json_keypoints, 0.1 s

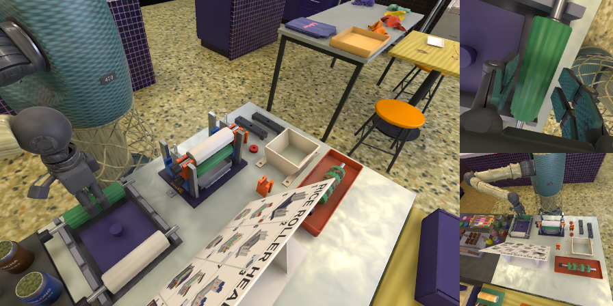R 477 -319 912, 0 -1 -100, -98 22 0, 57. Base. Camera 914 -418 1432, -32 60 -73, 86 51 5
{"arm": {"points": [477.4, -317.9, 1031.6, 514.9, -327.0, 911.6, 439.3, -310.3, 911.6]}, "base": [0.0, 0.0, 0.000]}

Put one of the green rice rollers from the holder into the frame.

{"arm": {"points": [477.7, -318.1, 1017.5, 515.5, -327.1, 897.6, 439.9, -310.4, 897.5]}}
